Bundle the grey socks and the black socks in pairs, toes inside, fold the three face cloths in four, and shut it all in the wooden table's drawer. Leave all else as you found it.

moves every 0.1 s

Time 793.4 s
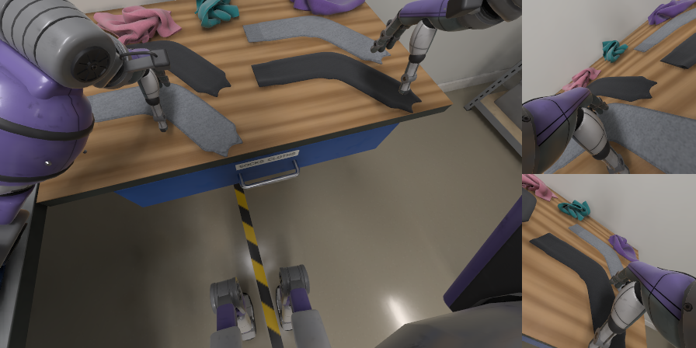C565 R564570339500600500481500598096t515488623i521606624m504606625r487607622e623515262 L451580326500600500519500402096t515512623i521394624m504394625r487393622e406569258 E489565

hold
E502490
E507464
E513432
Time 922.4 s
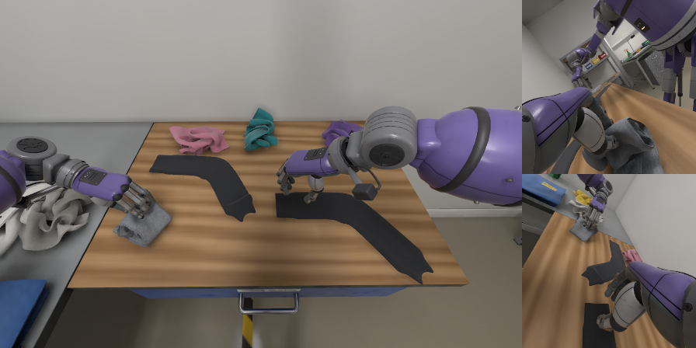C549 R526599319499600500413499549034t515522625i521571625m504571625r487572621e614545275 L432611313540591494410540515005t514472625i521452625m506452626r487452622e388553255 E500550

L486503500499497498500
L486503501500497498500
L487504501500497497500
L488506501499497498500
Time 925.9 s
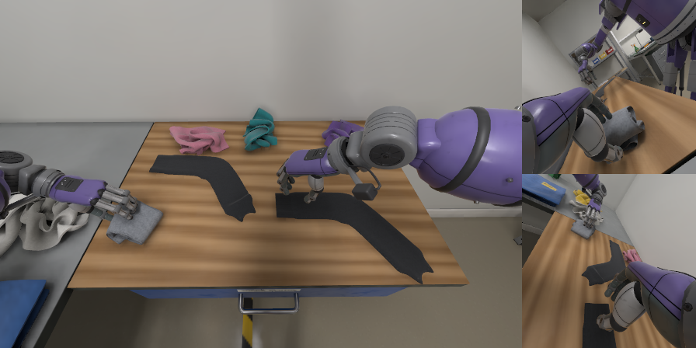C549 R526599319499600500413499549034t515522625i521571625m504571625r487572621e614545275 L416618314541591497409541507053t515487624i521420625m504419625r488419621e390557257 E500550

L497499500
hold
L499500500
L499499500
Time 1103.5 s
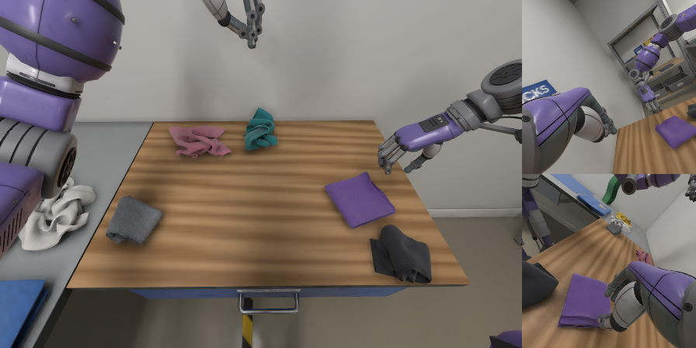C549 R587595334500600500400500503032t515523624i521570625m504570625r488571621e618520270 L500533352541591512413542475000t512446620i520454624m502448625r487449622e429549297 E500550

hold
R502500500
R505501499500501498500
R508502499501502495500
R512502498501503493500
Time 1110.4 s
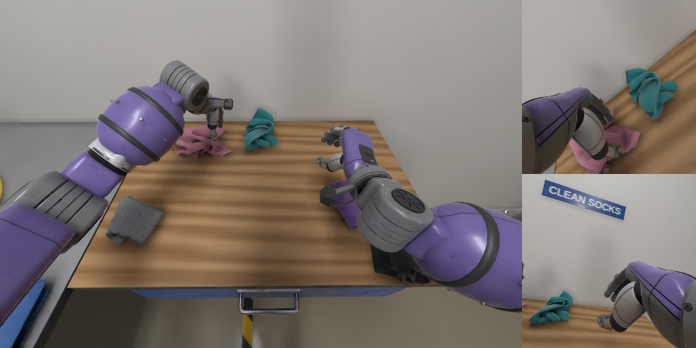C549 R541583337473570566530441575032t515523624i521570625m504570625r488571621e614572254 L471601376496600502497502400042t515481624i521425626m504425626r487424622e431569289 E500550

L498531506497487503500
L499532505498493502500
L501534503
L500532502
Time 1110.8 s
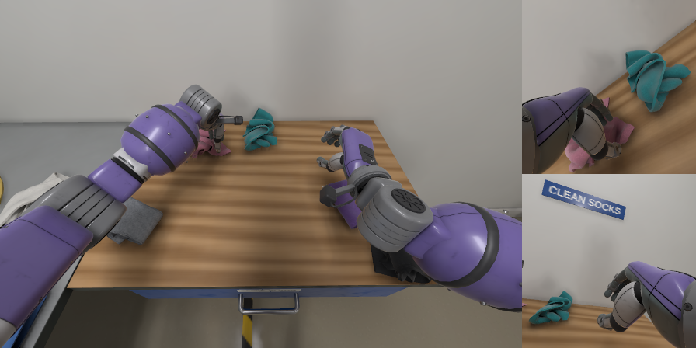C549 R541583337473570566530441575032t515523624i521570625m504570625r488571621e614572254 L471616378493600499506499400042t515481624i521425626m504425626r487424622e436572290 E500550

L500528501
L500522500
L500515500
L500509500
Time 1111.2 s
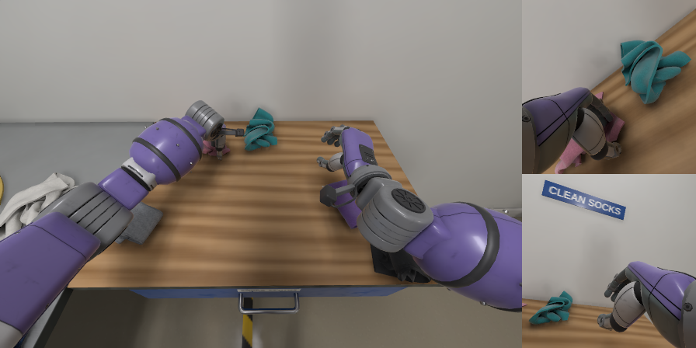C550 R535582337474570566531441575032t515523624i521570625m504570625r488571621e607571252 L465621379493600500505501400041t515481624i521425626m504426625r487425621e431573289 E500550

L500506499
Lm500498500
Lr500498501
Lt500496500i500503500m500502500r500501501
Lt500495500i500505500m500504501r500504501
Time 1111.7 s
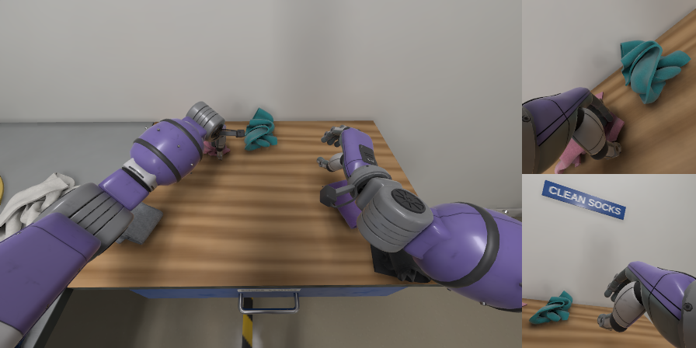C550 R535582337474570566531441575032t515523624i521570625m504570625r488571621e607571252 L465621379493600501505501400038t515479624i521426626m504426625r487426621e431573289 E500550

Lt500495500i500505500
Lt500496500i500506500m500505500r500504501
Lt500496500i500506500m500505500r500505500
Lt500496500i500506500m500505500
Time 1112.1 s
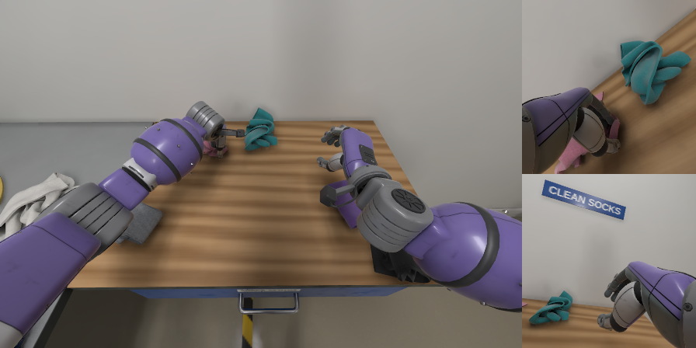C550 R535582337474570566531441575032t515523624i521570625m504570625r488571621e607571252 L465621379493600501505502400027t515474624i521433626m504432625r487430621e431573289 E500550

Lt500496500i500506500m500505500r501505500
Lt500496500i500506500m500505500
Lt500496500i500507500m500505500r500504500
Lt500496500i500507500m500505500r500504500
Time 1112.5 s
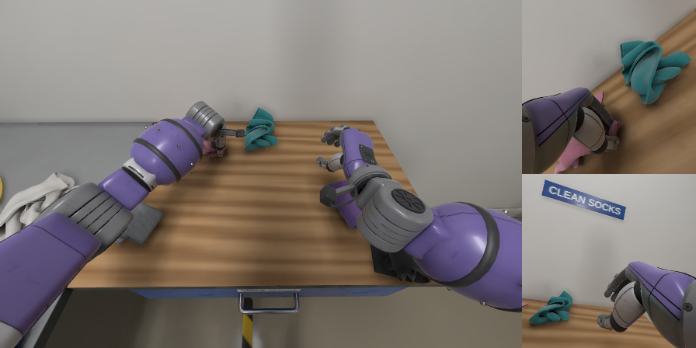C550 R535582337474570566531441575032t515523624i521570625m504570625r488571621e607571252 L465621379493600501505501400016t515470624i521440626m504437625r487434621e432573289 E500550

Lt500496500i500507499m500505500r500504501
Lt500495500i500508499m500505500r500504501
Lt500495500i500507499m500505500r500504501
Lt500494500i500506500m500506500r500505500
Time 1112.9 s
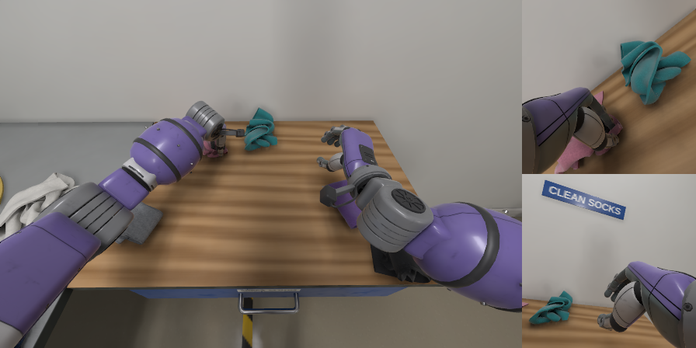C550 R535582337474570566531441575032t515523624i521570625m504570625r488571621e607571252 L465621379493600501505501400007t515467625i521448626m504441626r487438622e432573289 E500550

Lt500493500i500506499m500506500r500505500
Lt500492499m500507499r500505500
Lt500488497i499507498m500505498r500509500
Lt502477492i498513495m500508496r500512500
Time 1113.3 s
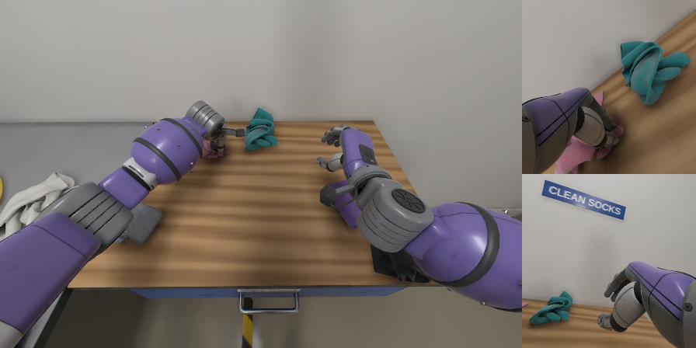C550 R535582337474570566531441575032t515523624i521570625m504570625r488571621e607571252 L465621379493600501505501400004t515466626i521450626m504445626r487445622e432573289 E500550

Lt503467486i497519492m501510495r501507498
Lt504466485i498519491m501510496r502506498
Lr501505498
Lt503466485i497519491r500502499
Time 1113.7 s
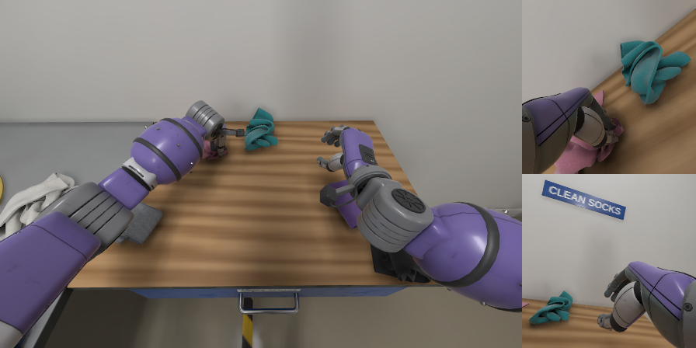C550 R535582337474570566531441575032t515523624i521570625m504570625r488571621e607571252 L465621379493600501505501400000t515464626i521450626m505449625r488452620e432573289 E500550

Lr500502499
Lm500507496
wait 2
L499506498
L499503498
L498498498
L497490498
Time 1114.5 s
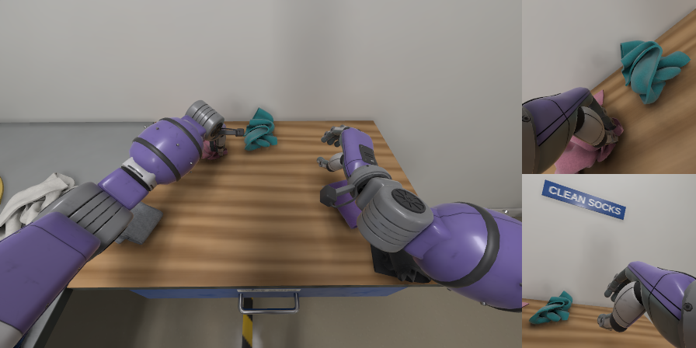C549 R541583337473570566530441575032t515523624i521570625m504570625r488571621e614572254 L471622379493600500506500400000t515464626i521450626m504449624r488452620e438574288 E500550

L496482499
L497475500
L498471499
L499468499501502500500e489489504
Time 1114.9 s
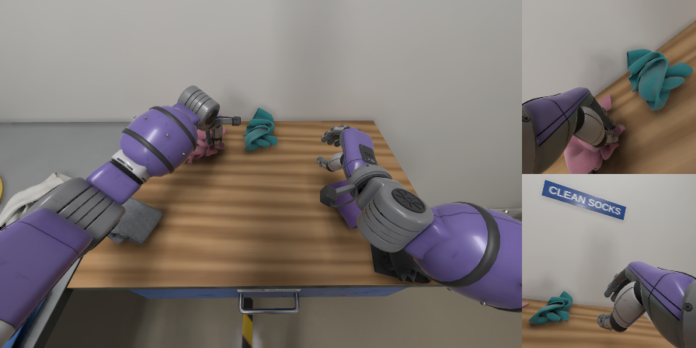C549 R541583337473570566530441575032t515523624i521570625m504570625r488571621e614572254 L470612378493600500506500400000t515464626i521450626m504449624r488453620e435572289 E500550

L499468498502506499500
L500468497503508498500
L501469496503509497500
L501468496504510497500
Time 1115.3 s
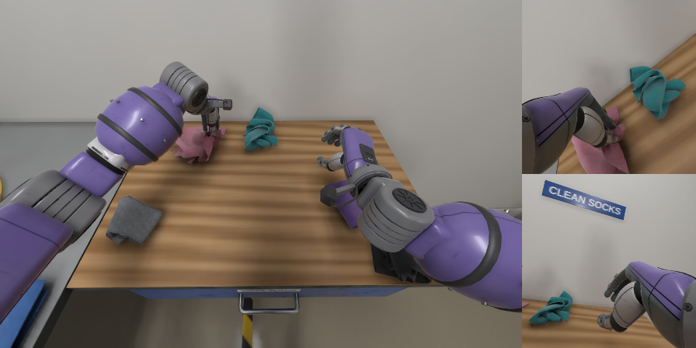C549 R541583337473570566530441575032t515523624i521570625m504570625r488571621e614572254 L470598377496600505496505400000t515464626i521450626m504450624r488453620e429568289 E500550

L501467495504510498500
L501469495503510498500
L502469495503510498500
L503469494504510497500
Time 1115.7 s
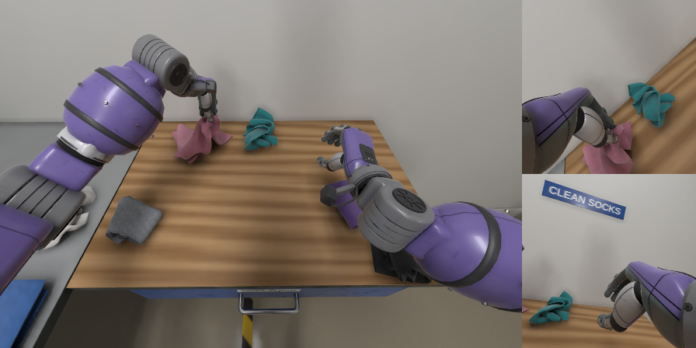C549 R541583337473570566530441575032t515523624i521570625m504570625r488571621e614572254 L470584375500599511481511402000t516464626i521449626m504450624r488453620e424564289 E500550

L502471494504509497500
L502471494504510497500
L503473494503511498500
L504474493503512498500e491489500
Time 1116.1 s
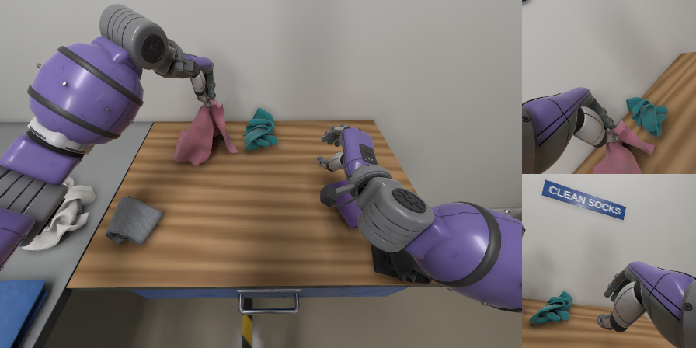C549 R541583337473570566530441575032t515523624i521570625m504570625r488571621e614572254 L472571373506598517467518407000t516464626i521449626m504450624r488453620e420561288 E500550

L506475492503512497500
L507474491503513496500
L510475491503514496500
L512475490504514497500
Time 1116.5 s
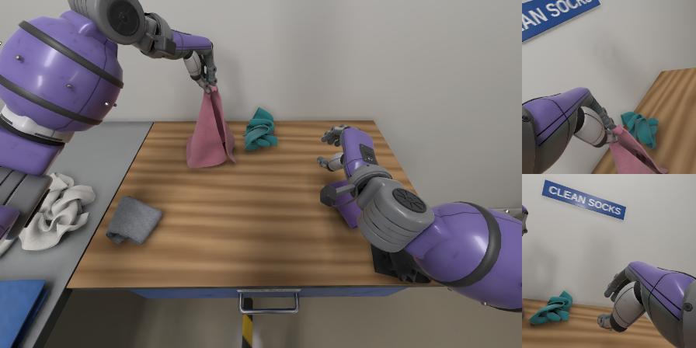C549 R541583337473570566530441575032t515523624i521570625m504570625r488571621e614572254 L475560369514597520450524417000t516463625i521449626m504451624r488453620e418557288 E500550

L513476489503513497500
L515477488503513497500
L517477488503513497500
L518478487503513497500
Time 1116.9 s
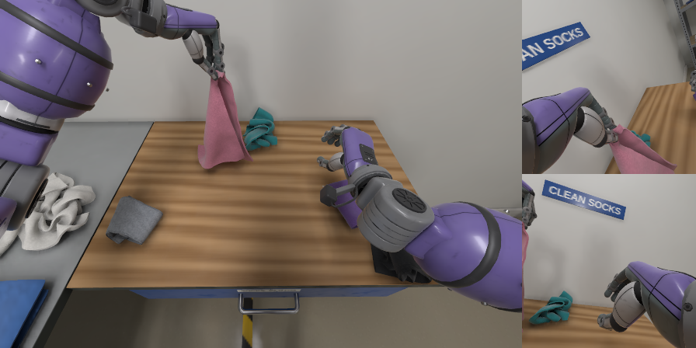C549 R541583337473570566530441575032t515523624i521570625m504570625r488571621e614572254 L482550364522595521436531430000t516463625i521449626m504451624r488453620e419555290 E500550

L519478486503514497500
L519479486503513497500
L521478485503513496500
L522480485503513496500
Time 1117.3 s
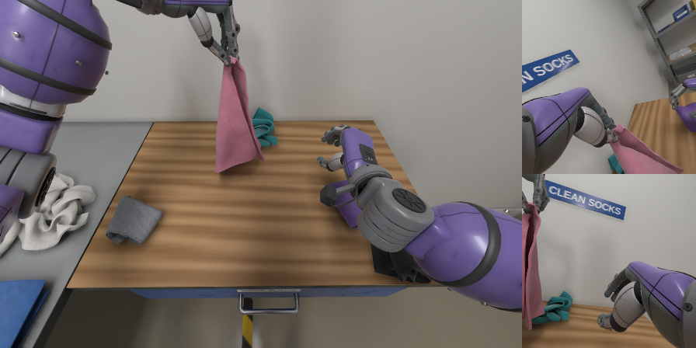C549 R541583337473570566530441575032t515523624i521570625m504570625r488571621e614572254 L491540357531593520425537445000t516463625i521449626m504451623r488453620e422552293 E500550

L520483486503512497500
L517487489502510498500
L513490492502507498500
L508494495501504499500
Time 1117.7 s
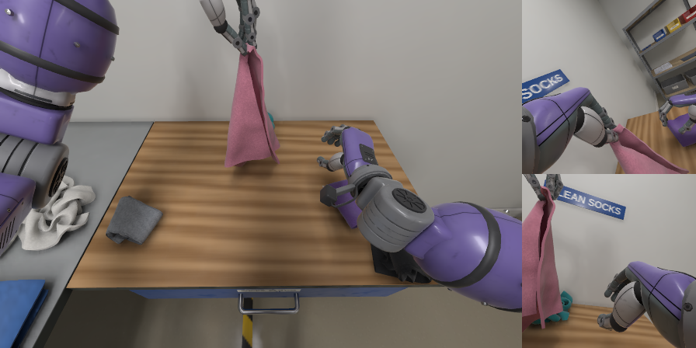C549 R541583337473570566530441575032t515523624i521570625m504570625r488571621e614572254 L499534352538591519419542459000t517463625i521449626m504451623r488453620e426551295 E500550

L503497498500502500500
hold
hold
hold
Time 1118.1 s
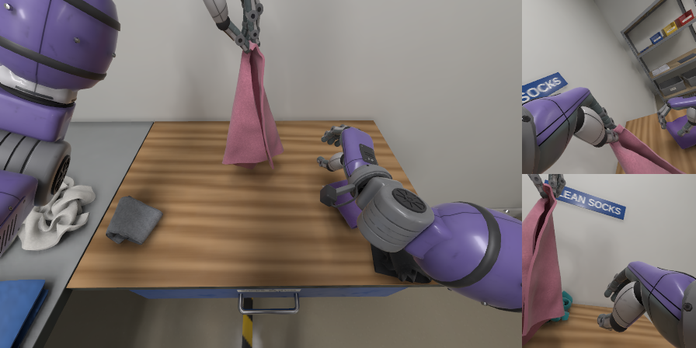C549 R541583337473570566530441575032t515523624i521570625m504570625r488571621e614572254 L500533352538591518418542460000t517463625i521449626m504451623r488453620e427550295 E500550

hold
hold
hold
hold
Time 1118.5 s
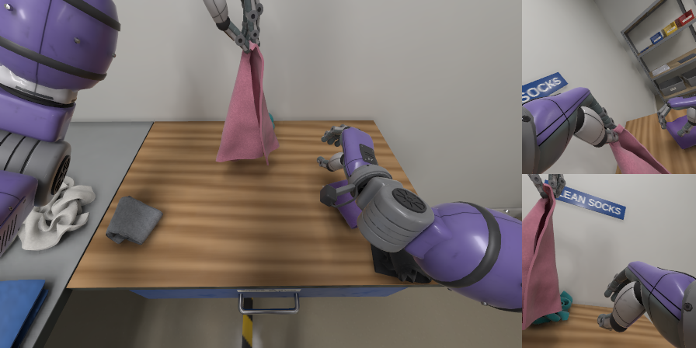C549 R541583337473570566530441575032t515523624i521570625m504570625r488571621e614572254 L500533352538591518418542460000t517463625i521449626m504451623r488453620e427550295 E500550

hold
hold
hold
hold
